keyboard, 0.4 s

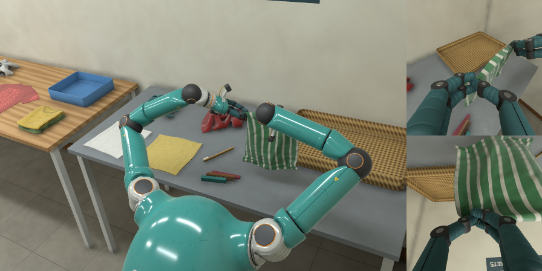R 224 828 1255, 39 61 69, -87 -1 50, 0, tips 0 -2 142, 12 2 143, -12 8 145. L 76 829 1340, 79 57 22, 27 0 -96, 0, tips 0 1 142, 12 -6 145, -12 -2 144. Base. Camera 1153, -5 56 82, 100 10 0

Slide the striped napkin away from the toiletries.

B -18 -46 0.0
